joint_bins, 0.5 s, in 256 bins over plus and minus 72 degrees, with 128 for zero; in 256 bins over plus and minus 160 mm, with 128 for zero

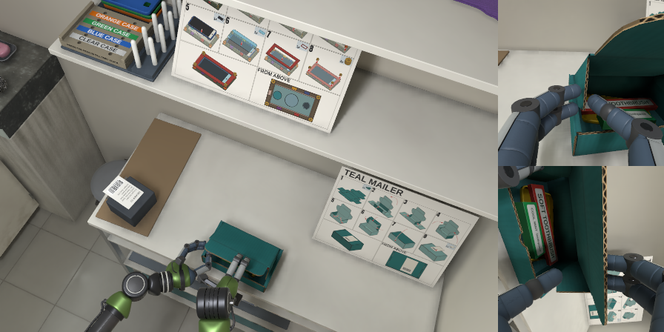R joints -25 -3 119 -10 -99 27, 548 -92 167, 86 -8 -50, 50 -4 87, 38, tips 0 -28 129, 12 27 131, -12 27 131. L joints -11 -11 98 78 -45 17, 574 40 111, 94 -24 -26, -25 -97 1, 9, tips 0 16 145, 12 -8 146, -12 -10 145. Torso joints 678. Base. Camera 183 -193 1407, 48 14 -87, 36 -93 5

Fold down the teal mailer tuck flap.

125 122 126 129 134 132 78 128 128 128 128 128 127 128 128 128 155 147 119 127 67 144 73 128 132 128 128 121 128 128 122 129 128 128 128 128
